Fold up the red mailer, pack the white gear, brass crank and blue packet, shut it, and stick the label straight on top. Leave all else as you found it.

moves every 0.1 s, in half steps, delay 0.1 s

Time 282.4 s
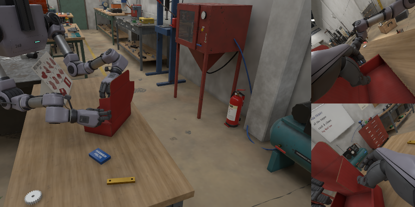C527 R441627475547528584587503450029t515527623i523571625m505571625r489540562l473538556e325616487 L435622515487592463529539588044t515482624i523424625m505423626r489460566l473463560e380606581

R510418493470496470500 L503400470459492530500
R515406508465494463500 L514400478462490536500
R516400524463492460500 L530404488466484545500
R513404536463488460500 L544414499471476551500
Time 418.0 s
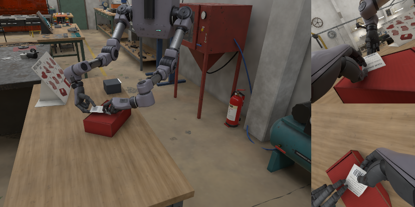C527 R416640512585547477448580472017t515530624i522562625m505563625r489540566l473538559e428587603 L442644507440579512580558518015t517461621i522438624m505424628r488457556l472460551e522597573

Rt500504500i500495500m500495500 Lt499505502
Rt500503500i500495500m500495500 Lt499507502i500499500m500513496
Rt500503500i500495500m500495500 Lt499508502i500498500m500512496
Rt500503500i499494500m500495500 L503514507t499509503m500511497r500501501l500501501
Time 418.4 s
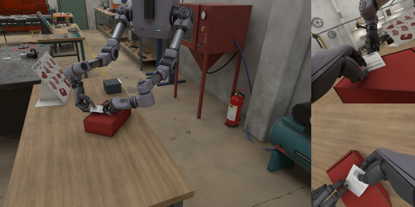C527 R416640512585547477448580472006t515535624i521556626m505556625r489540566l473538559e428587603 L442644507440579512580558518016t517461621i522437624m505425627r488457556l472460551e522597573

Rt500504500i499494500m500495500 Lt499507502m500512496r500501502l500501502
Rt500504500m500496500 Lt499502501i500502500m500514496r500501501
Rt500504500 Lt499499500i500504499m500516495l500499500
Rt500503499i500496498m500499499r500500499 Lt499498500i500504499r500499499l500499499
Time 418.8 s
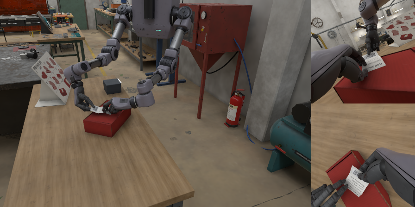C527 R416640512585547477448580472000t515537625i521552626m505551625r489540566l473538559e428587603 L442644507440579512580558518015t517461621i522438624m505425627r488458558l472460553e522597573

Rr500500497l500500498 Lt499499500
Lt499500501m500516495r500499499l500500499
R501500502r500500497l500500497 Lt499501501i500499500r500500499
Rr500501498 Lt499503501m500515495
